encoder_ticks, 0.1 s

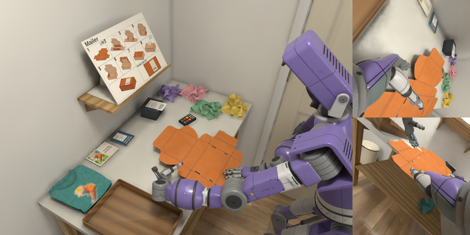R joints 36 24 -80 117 -26 -77 70, 295 39 744, 14 4 -99, 96 25 14, 30, tips 55 104 74, 27 144 97, 4 154 100, -18 144 97. L joints 66 23 1 38 73 -84 37, 597 224 868, -9 -99 -11, -64 -3 77, 96, tips 15 12 123, 21 -106 124, 4 -106 125, -12 -107 122. Torso joints 451. Base. Camera 143 932 1875, 41 -65 -64, -85 -53 1
2455,2325,1134,3378,1751,1168,2850,30,55,104,74,27,144,97,4,154,100,-18,144,97,2795,2313,2062,2485,2883,1096,2469,96,15,12,123,21,-106,124,4,-106,125,-12,-107,122,451,0,0,2048

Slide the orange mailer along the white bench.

2457,2327,1126,3352,1745,1189,2869,30,56,104,74,27,144,97,4,153,103,-18,145,97,2789,2312,2063,2495,2883,1096,2474,96,15,12,123,21,-106,124,4,-106,125,-12,-107,122,451,0,0,2048
